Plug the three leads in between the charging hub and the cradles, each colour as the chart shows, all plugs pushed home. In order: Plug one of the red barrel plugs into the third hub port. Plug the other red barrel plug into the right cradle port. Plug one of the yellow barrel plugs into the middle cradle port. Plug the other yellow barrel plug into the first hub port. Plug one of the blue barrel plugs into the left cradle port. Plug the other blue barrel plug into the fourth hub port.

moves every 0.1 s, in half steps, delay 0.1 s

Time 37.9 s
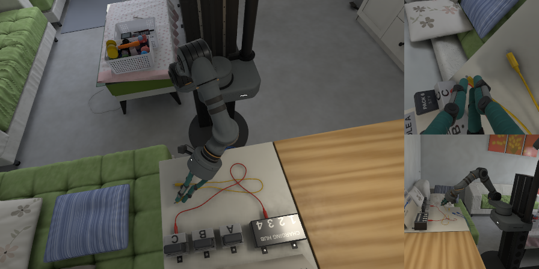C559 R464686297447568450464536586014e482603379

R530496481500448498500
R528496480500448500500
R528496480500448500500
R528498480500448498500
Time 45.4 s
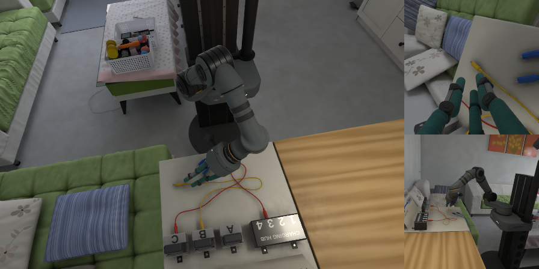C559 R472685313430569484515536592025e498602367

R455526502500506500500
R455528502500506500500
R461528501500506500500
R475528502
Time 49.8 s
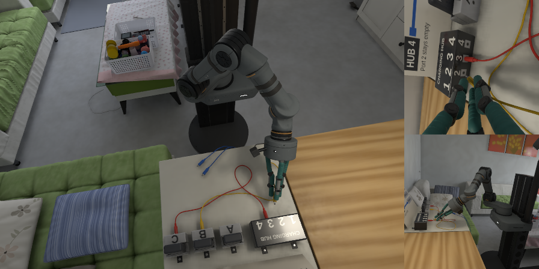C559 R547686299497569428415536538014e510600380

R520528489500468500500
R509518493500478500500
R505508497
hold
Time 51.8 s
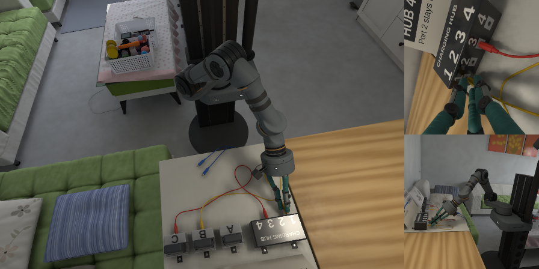C559 R553692290518570430407536511014e507604374

R502500478
R502500476
hold
hold
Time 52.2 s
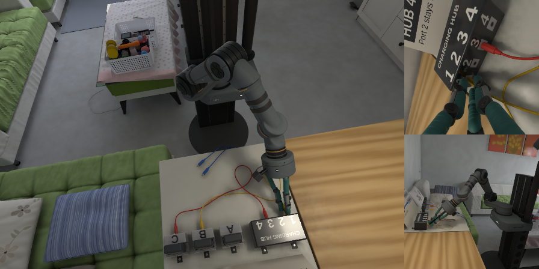C559 R553692289518570431407536511014e507605372

R501498482
hold
hold
R502500490
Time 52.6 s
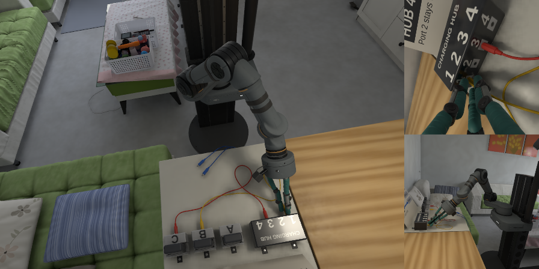C559 R553692289518570431407535512014e507604372

R501500496
R500500500
R499500504
hold
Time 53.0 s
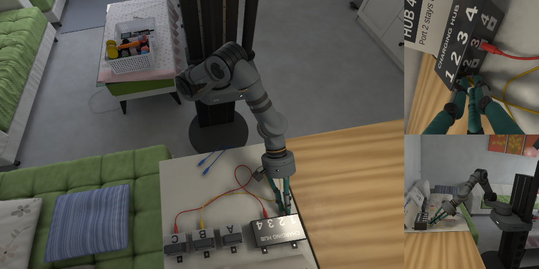C559 R553692289518569430407536511014e507605373

hold
hold
R499498504500500500511
hold
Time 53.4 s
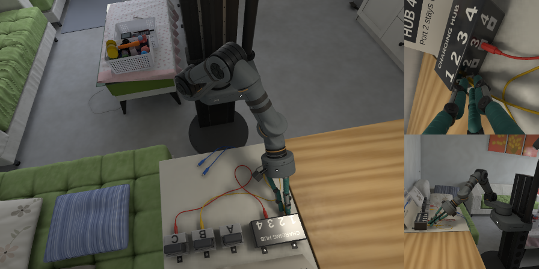C559 R553692289518569430407536511014e507605373

hold
hold
hold
hold
R500498502
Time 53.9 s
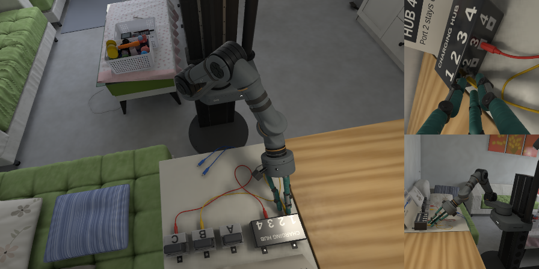C559 R553692289518569430407536511025e507605373

R499492506500502500500
R498482512500506500500
R495474519500508500500
R483470528500512500500
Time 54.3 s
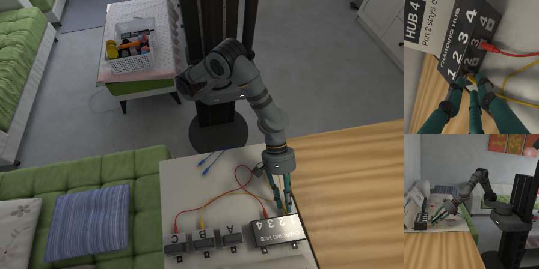C559 R553689291516569429408536514026e507603375

R470472535500518500500
R456480545502526500500
R440490553502532500500
R431494557500534500500
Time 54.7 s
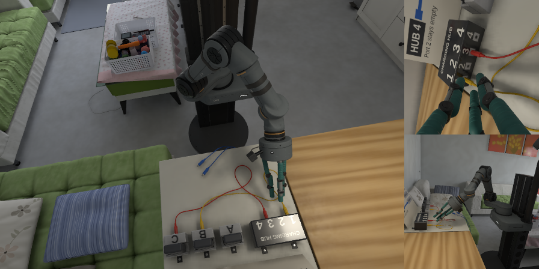C559 R545684300506569428411536528026e505598381

R425496560500536500500
R423498560502538500500
R425500560502538500500
R425498560502538502500
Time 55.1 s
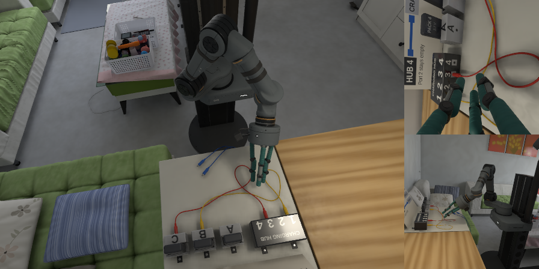C559 R529683313487569429421537550026e501594389

R423498560502538502500
R425498560502538500500
R422498562502538500500
R425500560502538500500e484498520
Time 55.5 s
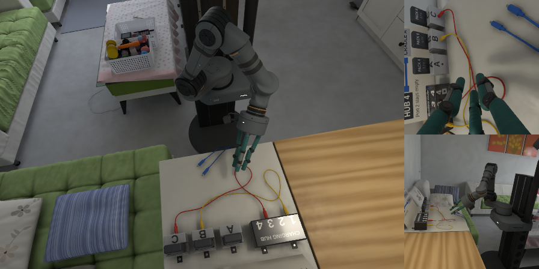C559 R513682326469569435437537569026e498592394

R427502558500536500500
R432506553500534502500
R441510547502534502500
R455510535502528500500
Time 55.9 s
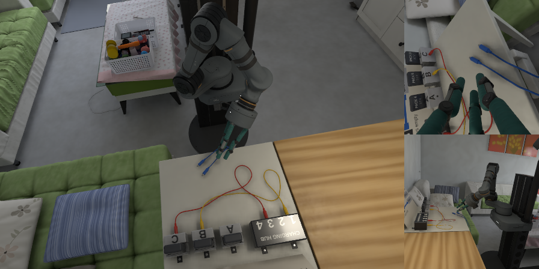C559 R498683338453569445457537582026e495591398

R467508525502520500500
R482506513502512500500
R493504505
hold
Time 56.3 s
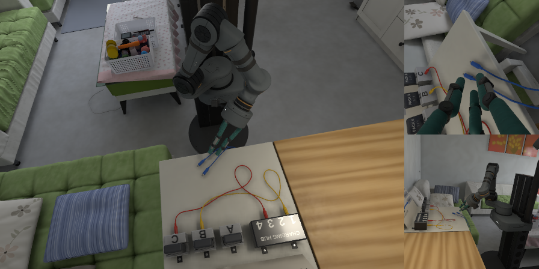C559 R493684343447570452468536587026e495591397

hold
hold
R492504497
R481510493
R468518486500498500500
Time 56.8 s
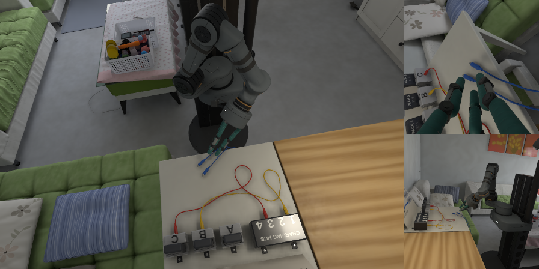C559 R491685342447570452468536588026e495591397

R461526481
R459528481
R462528483
R475528490
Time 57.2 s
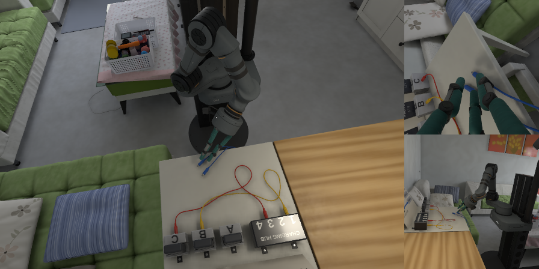C559 R483691339447570452467536587026e493592395

R489526496500498500500
R498520500
R500514500
R500512500
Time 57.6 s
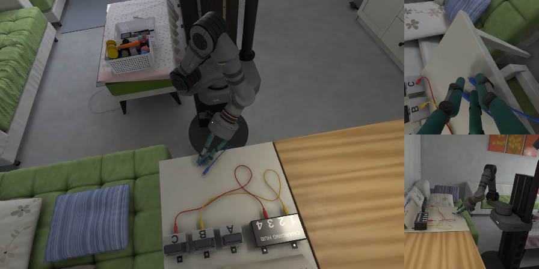C559 R480696338447569451466536587026e494595393

R500510500
hold
hold
R500508500500500500490
R500510500500500498490
